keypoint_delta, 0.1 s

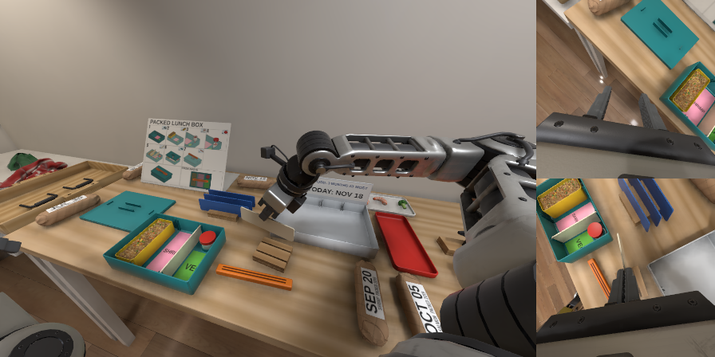R -7 294 341, -42 87 26, 52 0 85, 2. L -520 282 224, -16 84 52, 96 0 30, 49. Base. Camera 1291, 0 49 87, 100 0 0

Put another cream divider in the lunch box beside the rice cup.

R459496494511500520511500509 L500499500 B500500500
